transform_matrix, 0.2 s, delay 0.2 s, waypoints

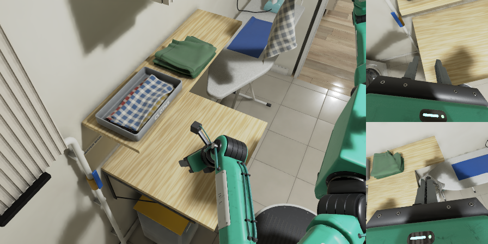R 442 -414 586, 75 -9 -65, -13 -99 -1, 3. L 521 278 327, 61 -10 -79, -36 -92 -17, 38. Base. Camera 285 716 1110, 32 -55 -77, -87 -50 -1
right matrix: 0.643 -0.132 0.754 0.442 -0.092 -0.991 -0.095 -0.414 0.760 -0.009 -0.650 0.586; gripper: 0.003
left matrix: 0.706 -0.364 0.607 0.521 -0.388 -0.917 -0.098 0.278 0.592 -0.166 -0.788 0.327; gripper: 0.038
base: 0.000 0.000 0.000

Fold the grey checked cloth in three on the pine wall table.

right matrix: 0.655 -0.074 0.752 0.441 -0.053 -0.997 -0.052 -0.377 0.753 -0.006 -0.657 0.580; gripper: 0.004
left matrix: 0.707 -0.364 0.607 0.522 -0.388 -0.917 -0.098 0.278 0.592 -0.166 -0.789 0.326
